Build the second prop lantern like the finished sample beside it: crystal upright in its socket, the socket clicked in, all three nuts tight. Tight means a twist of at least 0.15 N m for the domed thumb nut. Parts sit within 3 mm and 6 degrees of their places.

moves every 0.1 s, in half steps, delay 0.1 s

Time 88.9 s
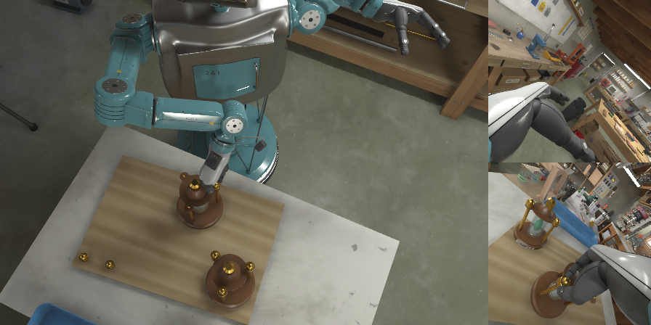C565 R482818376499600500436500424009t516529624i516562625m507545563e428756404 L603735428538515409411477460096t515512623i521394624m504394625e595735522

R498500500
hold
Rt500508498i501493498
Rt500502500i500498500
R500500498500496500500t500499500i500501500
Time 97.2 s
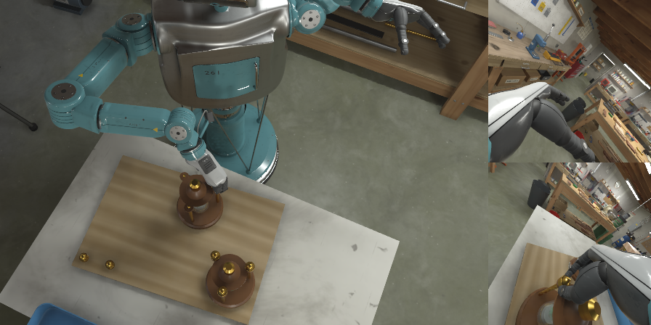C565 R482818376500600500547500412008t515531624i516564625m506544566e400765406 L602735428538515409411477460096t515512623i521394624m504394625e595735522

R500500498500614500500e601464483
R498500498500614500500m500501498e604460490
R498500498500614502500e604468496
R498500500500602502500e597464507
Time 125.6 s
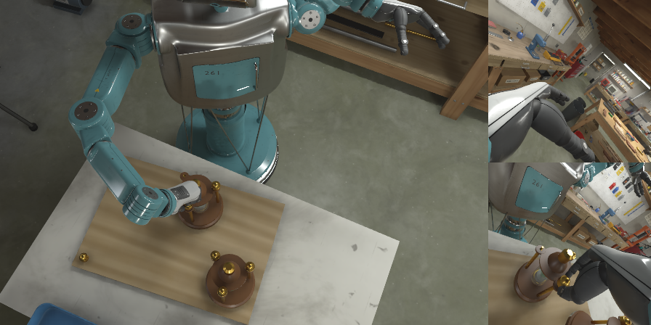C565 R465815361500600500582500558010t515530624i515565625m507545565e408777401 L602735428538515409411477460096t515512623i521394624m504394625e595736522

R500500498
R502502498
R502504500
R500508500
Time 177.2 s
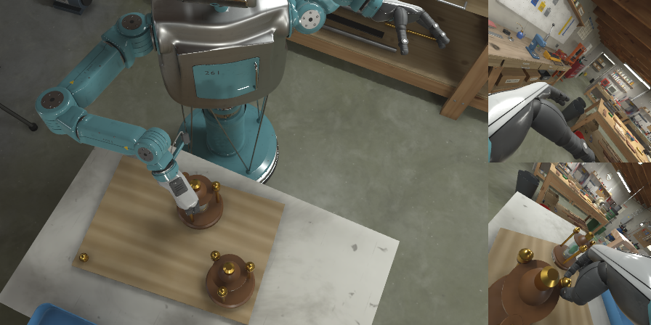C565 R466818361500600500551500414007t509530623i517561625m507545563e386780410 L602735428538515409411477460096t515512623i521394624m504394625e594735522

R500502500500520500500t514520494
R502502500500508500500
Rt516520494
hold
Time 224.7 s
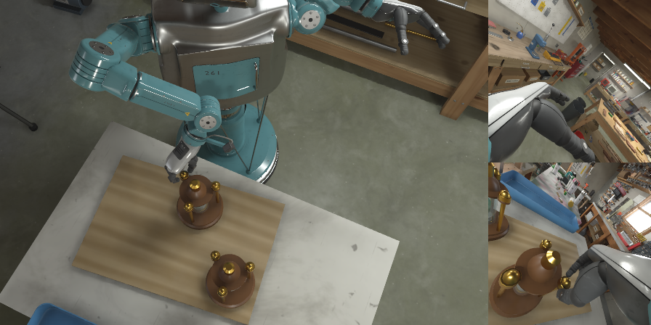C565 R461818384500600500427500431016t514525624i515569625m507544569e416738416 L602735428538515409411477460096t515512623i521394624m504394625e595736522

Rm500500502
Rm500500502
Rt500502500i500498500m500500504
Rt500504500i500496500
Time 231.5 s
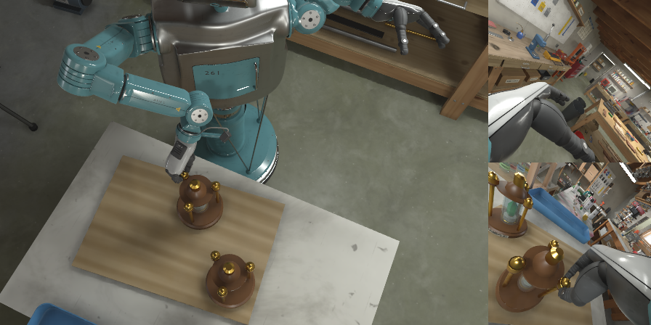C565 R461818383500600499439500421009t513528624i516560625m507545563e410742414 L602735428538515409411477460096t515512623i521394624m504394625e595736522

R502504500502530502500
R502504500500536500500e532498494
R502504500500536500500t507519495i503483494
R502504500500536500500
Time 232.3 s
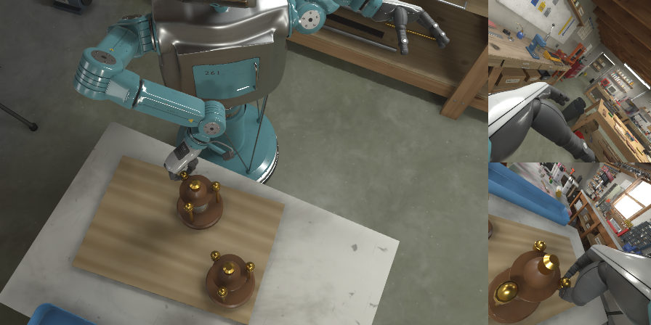C565 R461818383500600500410500455009t511529624i516560625m507545563e419742412 L602735428538515409411477460096t515512623i521394624m504394625e595736522

R500504498500510500500
hold
Rt511518495
R502504498500504500500
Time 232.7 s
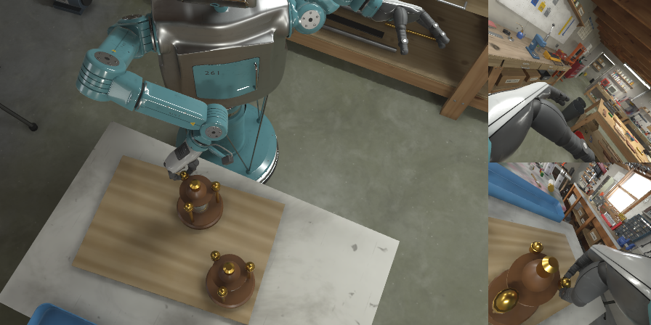C565 R461818383500600500408500461009t511529623i516560625m507545563e421743412 L602735429538515409411477460096t515512623i521394624m504394625e595736522

R502504498500518500500
R500504498500532500500
R500504498500540500500e522504496
R500504498500540500500t512519495
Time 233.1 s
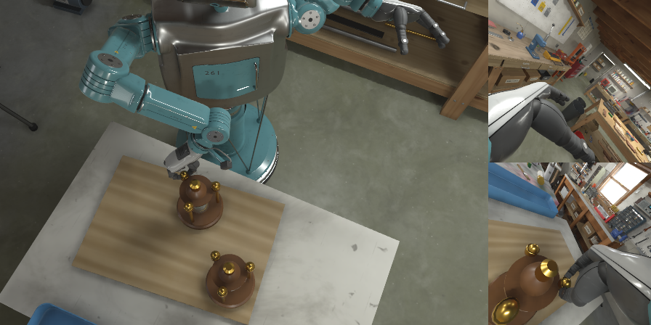C565 R461818383500600500403500475009t512528624i516560625m507545563e422743411 L602735429538515409411477460096t515512623i521394624m504394625e595736522

R502504498500526500500
hold
hold
Rt514519494
R500504498500504498500
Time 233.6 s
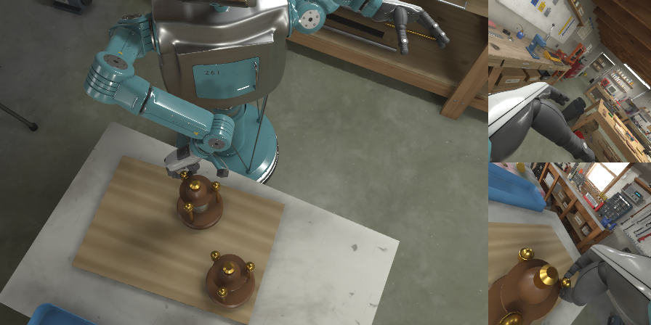C565 R461818383499600500401499489009t511529624i517560625m507545563e425744411 L602735429538515409411477460096t515512623i521394624m504394625e595736522

R500504498500512498500
R502504498500520500500
R502504498500522500500
R500504498500522500500
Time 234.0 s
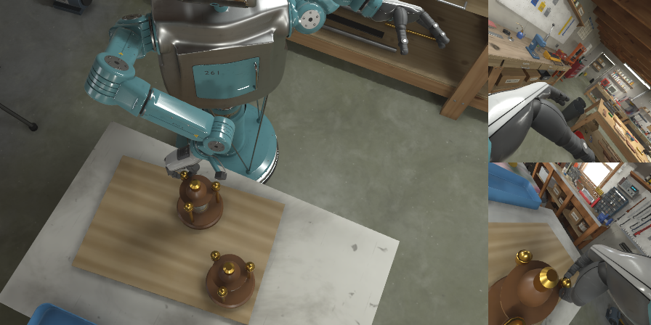C565 R461818383500600500400500499009t511528624i517560625m507545563e426745410 L602735428538515409411477460096t515512623i521394624m504394625e595736522

hold
R500504500500508500500
hold
hold
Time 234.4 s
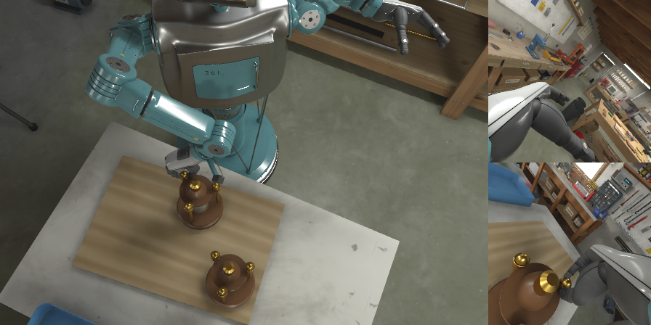C565 R461818383500600499400500505009t510528624i517560625m507545563e426745410 L602735428538515409411477460096t515512623i521394624m504394625e595736522

R500502498t512515496i501487495
Rt504505499i500495499
R500500500t500499500i500501500
hold
Rt501499500i500502500
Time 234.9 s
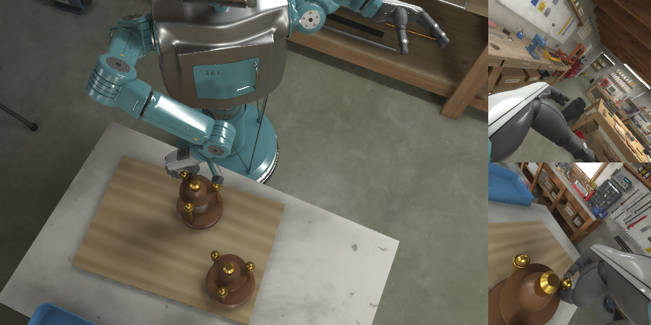C565 R461818383500600499400500506012t509526624i517562626m507545563e426745410 L602735428538515409411477460096t515512623i521394624m504394625e595736522

Rt501498500i500502500
Rt502495500i500507500m500499502
Rt504496500i499507499m500499506
Rt504499501m500498507
R500482500t503502500i499502500m500499507
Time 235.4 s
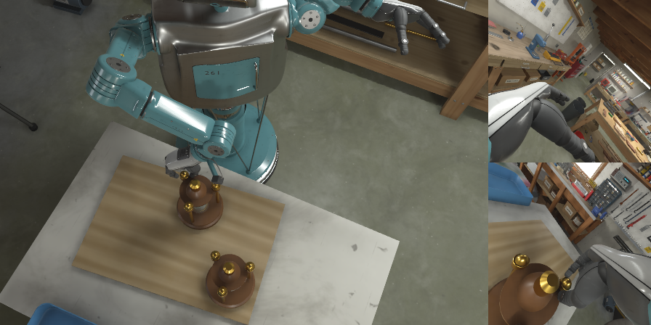C565 R461818383500600500400500506019t512522624i516569625m507544566e426745410 L602735428538515409411477460096t515512623i521394624m504394625e595736522

R500458498500498500500t502502500m500500506
R503434488500494500500
R505422475500490500500i499499500
R509438453500488500500
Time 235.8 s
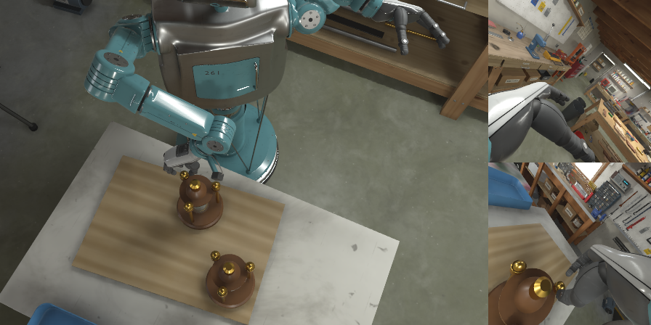C565 R461808382500600500400500503018t515524624i516570625m507543573e426741413 L602735428538515409411477460096t515512623i521394624m504394625e595736522

R512468428500488500500e534508494
R515510418500488500500
R515544422500488500500
R510558445500488500500
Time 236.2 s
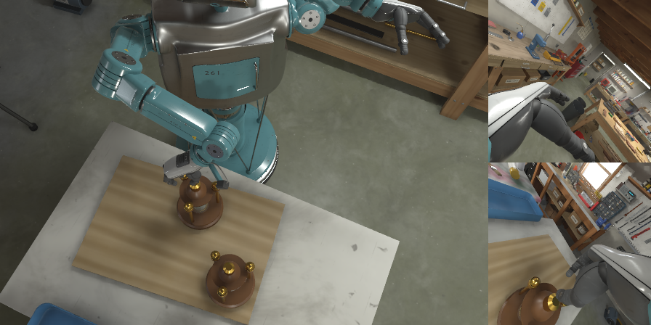C565 R463803369500600500400500496018t515524624i515569625m507543574e431743411 L602735428538515409411477460096t515512623i521394624m504394625e595736522

R505556469498490500500
R503538490
R502516498
hold
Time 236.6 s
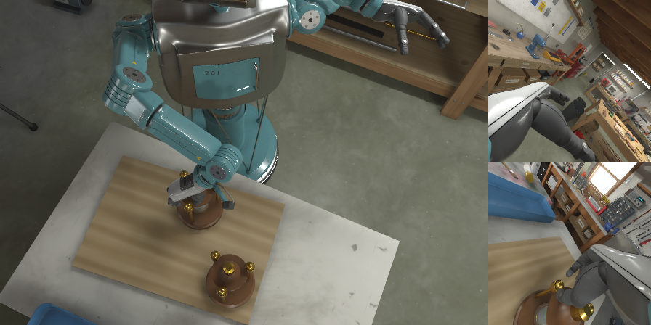C565 R465813361500600500401500489018t515524624i515569625m507543574e434751407 L602735428538515409411477460096t515512623i521394624m504394625e595736522

hold
R500512500500494500500
R500522500500490500500
R500522500500490500500
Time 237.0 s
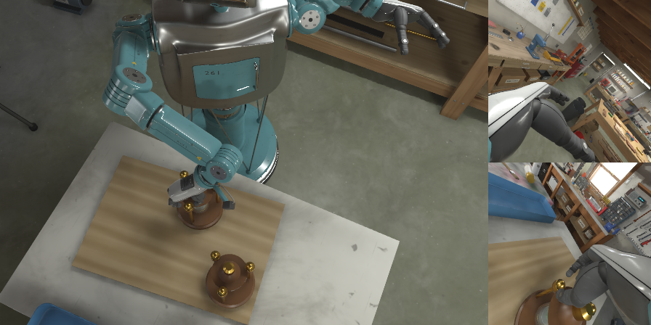C565 R465814361500600500401500488018t515524624i515569625m507543574e434751407 L602735428538515409411477460096t515512623i521394624m504394625e595736522

R500516500500494500500
R500510500500496500500
hold
hold
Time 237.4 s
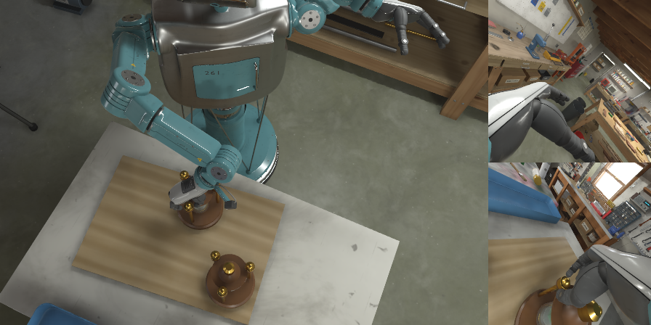C565 R465818361500600500402500482018t515524624i515569625m507543574e433752406 L602735428538515409411477460096t515512623i521394624m504394625e595736522

hold
Rt500504500i500495500
hold
Ri500495500
Rt500503500i500495500
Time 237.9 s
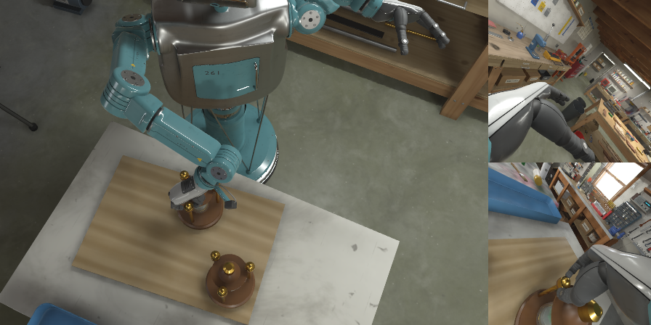C565 R465818361500600500402500482012t515527624i515565625m507543574e433752406 L602735428538515409411477460096t515512623i521394624m504394625e595736522

Rt500503500i500495500
Rt500499500i500499500
Rt500506499i501493498
Rt501514496i502486495m500500497
Rt502520494i503481493
Rm500500497
Ri503481493m500500497
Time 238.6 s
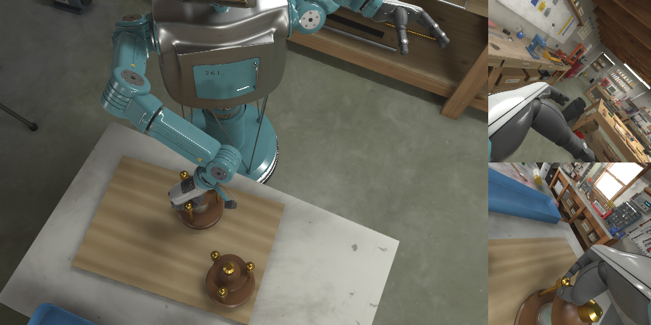C565 R465818361500600500402500482008t515529624i515562625m507544571e433752406 L602735428538515409411477460096t515512623i521394624m504394625e595736522

R500504500m500500497
R500504498500508500500m500500497
R500504498500522500500e518508498
R500504498500532500500m500500497
R500504498500534500500
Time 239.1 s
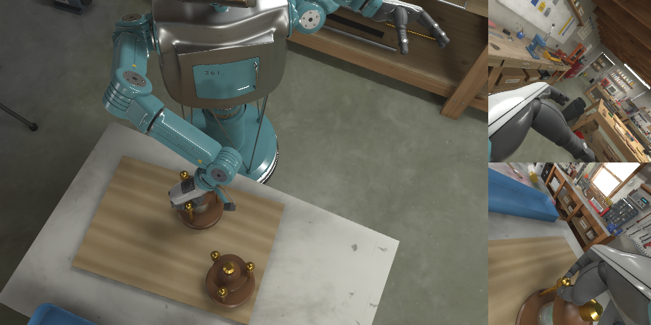C565 R465818361500600500400500492008t514529624i515561625m507544567e436753406 L602735428538515409411477460096t515512623i521394624m504394625e595736522

R500504500500536500500t504519494m500500497
R500504500500536500500
R500504500500536500500t507519495m500501498
R500502500500536500500
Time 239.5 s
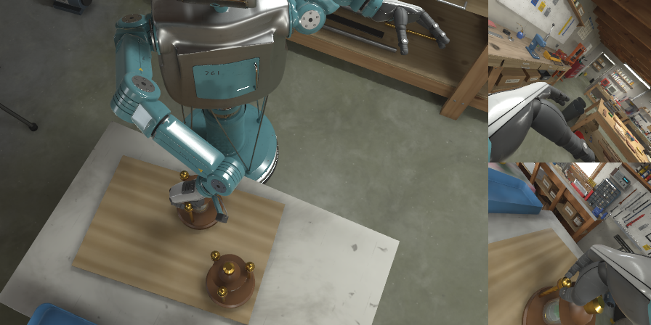C565 R465818361500600500402500518008t510529623i515561625m507544564e439758405 L602735428538515409411477460096t515512623i521394624m504394625e595736522

R500502502502528500500t510519495i503483494
R500504502502516500500
Rt512519494
hold
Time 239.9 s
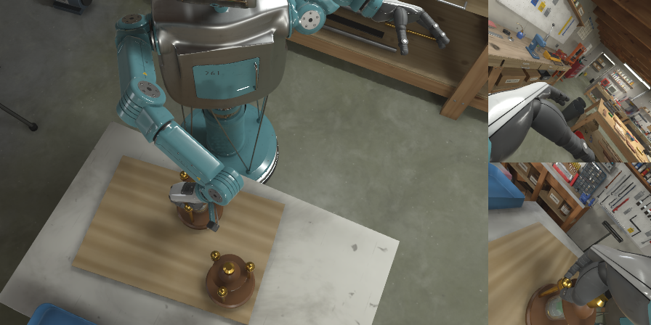C565 R465818361500600500406500533008t509529624i516560625m507545563e441760404 L602735428538515409411477460096t515512623i521394624m504394625e595736522

hold
R502502500500510500500
R500502500500518500500t513520494
R500504500500522500500
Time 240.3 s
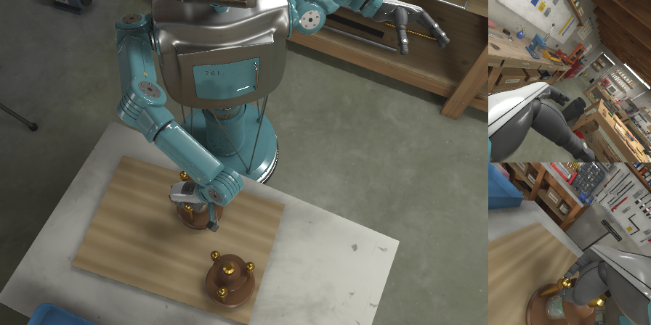C565 R465818361500600500407500537008t510529624i517561625m507545563e442761404 L602735428538515409411477460096t515512623i521394624m504394625e595736522

R500502500500520500500e512508499
R500502500500514500500
Rt514520494
hold
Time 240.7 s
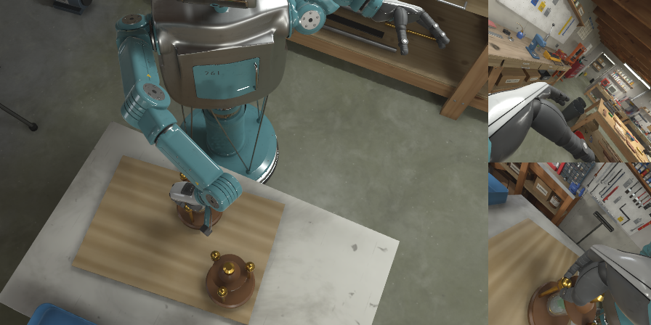C565 R465818361500600500412500547008t510529624i517561625m507545563e443762404 L602735428538515409411477460096t515512623i521394624m504394625e595736522

Rt515520494i501484494
Rt512515496i501488496
Rt503505499i500496499
Rt499500500i501500500
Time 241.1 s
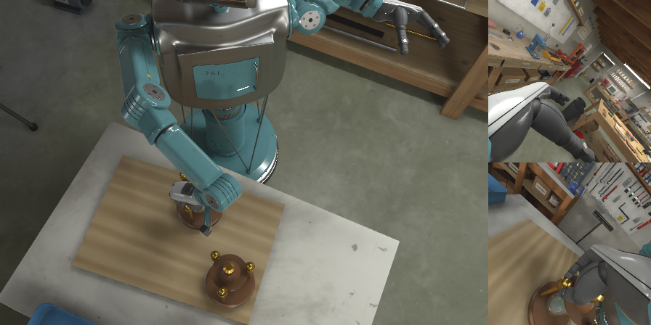C565 R465818361500600500412500547009t511529624i516561625m507545563e443762404 L602735428538515409411477460096t515512623i521394624m504394625e595736522

R500500498t499499500i500501500
Rt500498500i500502500
Rt501498500i500502500
Rt501496500i500504500
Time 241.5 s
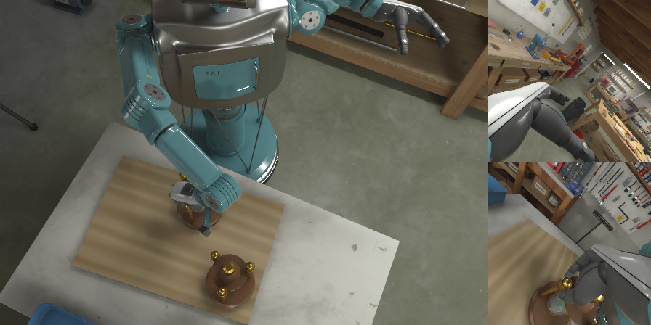C565 R465818361500600500412500548012t509526624i516563625m507545563e443762404 L602735428538515409411477460096t515512623i521394624m504394625e595736522

hold
Rt502499500i500504500m500499504
R498488504498500500500t503497500i499506500m499500506
R497466510494500499500t504492500i499511500m499500506
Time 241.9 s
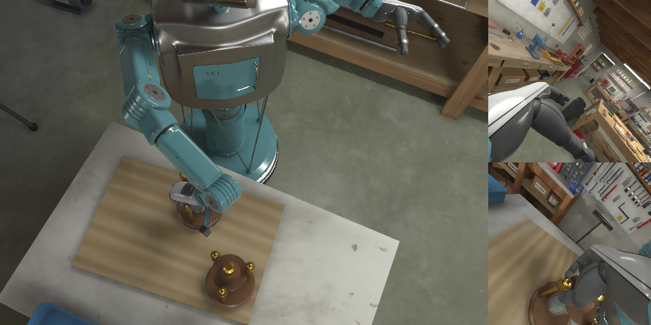C565 R465818361500600500412500548017t510523624i516567625m507544564e443762404 L602735428538515409411477460096t515512623i521394624m504394625e595736522

R492442521492500497500t503491500i499510500m499500506
R488424536487500495500m500499505e453424525
R485416546485500496500i500503500e448414538
R483416550487500495500m500500502e462408553
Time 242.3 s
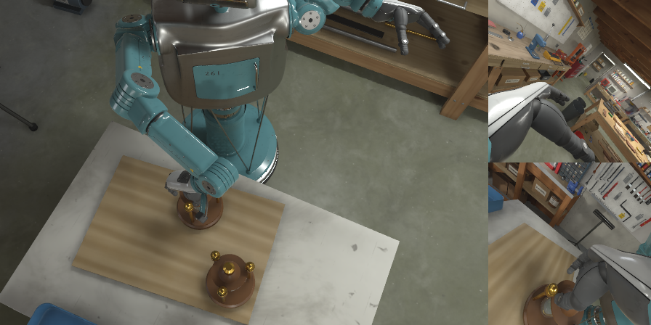C565 R463807365502600493412505548030t514515624i515578625m506544572e436751407 L602735428538515409411477460096t515512623i521394624m504394625e595736522

R485428546489500495500e474416559
R488446536492502497500e484436552
R491468523496502498500e492464533
hold
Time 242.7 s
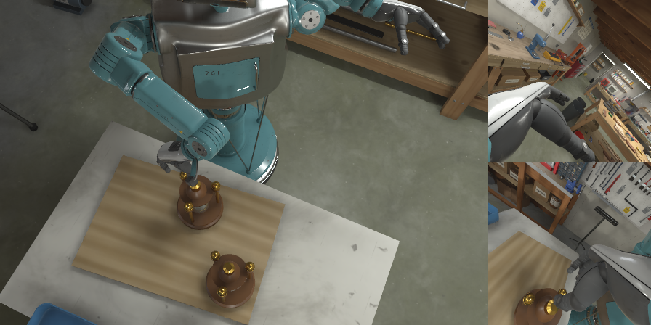C565 R460792374505599484413512547032t514514624i515579625m506544574e430734418 L602735428538515409411477460096t515512623i521394624m504394625e595736522

Rt501500500
hold
hold
hold
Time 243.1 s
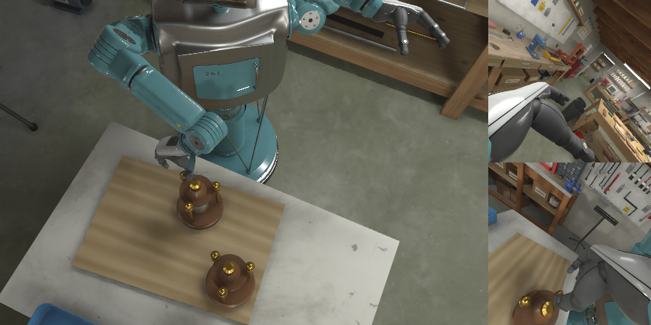C565 R460790375505599484413513547032t515514624i515579625m506544574e429733420 L602735428538515409411477460096t515512623i521394624m504394625e595736522

R500500500
R502498500
hold
hold
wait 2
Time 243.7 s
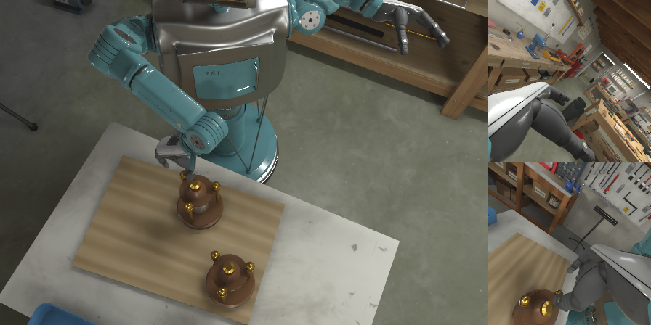C565 R460790375505599484413512547032t515514624i515579625m506544574e430733420 L602735428538515409411477460096t515512623i521394624m504394625e595736522

hold
hold
hold
hold
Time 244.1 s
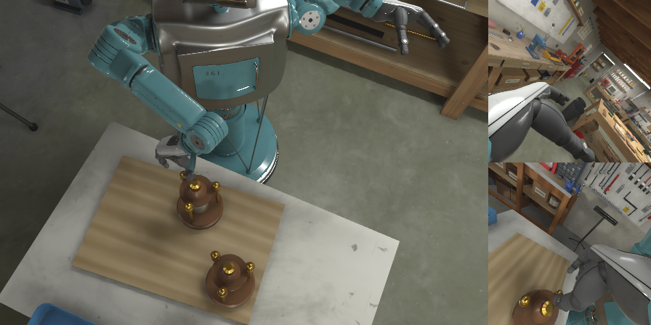C565 R460790375505599484413512547032t515514624i515579625m506544574e430733420 L602735428538515409411477460096t515512623i521394624m504394625e595736522

hold
hold
hold
hold
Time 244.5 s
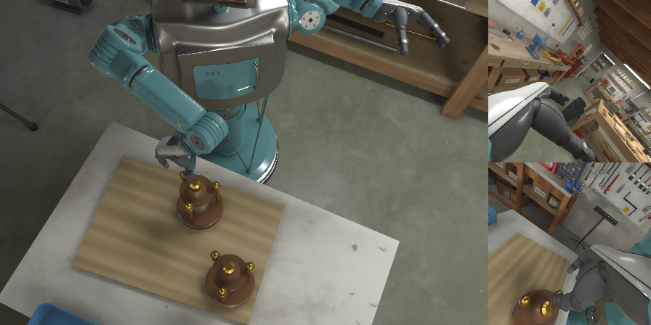C565 R460790375505599484413512547032t515514624i515579625m506544574e430733420 L602735428538515409411477460096t515512623i521394624m504394625e595736522

done
